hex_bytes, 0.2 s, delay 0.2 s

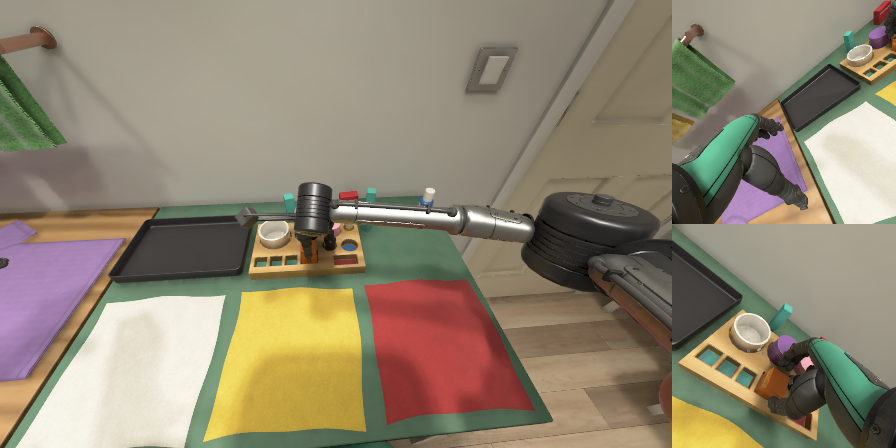R -58 424 370, -2 100 1, -10 -2 99, 48, tips 15 15 125, 24 78 125, 6 79 126, -10 41 66, -21 39 60. L -453 271 142, -1 100 -1, 9 -1 -100, 96, tips 15 12 123, 21 -106 124, 4 -106 125, -13 -107 122, -28 -104 102. Base. Head -5 36. Camera 1280, 1 70 71, 100 -1 0

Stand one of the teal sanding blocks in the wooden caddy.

8348836F17FF8017AC80F7FF80D800800800800800800800800800800800800800800800800800800800000800800800800800800800800800800800800800800800800800800800800
